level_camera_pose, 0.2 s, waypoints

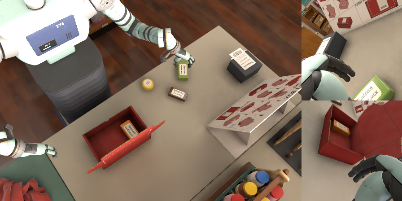R -400 982 253, 0 100 0, 100 0 2, 54, tips 13 6 104, 18 73 105, 3 73 105. L 163 1030 698, 0 100 0, -100 0 7, 54, tips 12 -6 105, 18 -73 106, 3 -73 105. Base. Camera 1123, 1 90 44, 100 -1 0
R400746313500600500600500502054t500500500i500500500m500500500 L541758425500600500400500507054t500500500i500500500m500500500 B500500500

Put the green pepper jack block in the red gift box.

Rt500501501i500501500 L543761429500600500400500503076t500511500i500490500m500490500
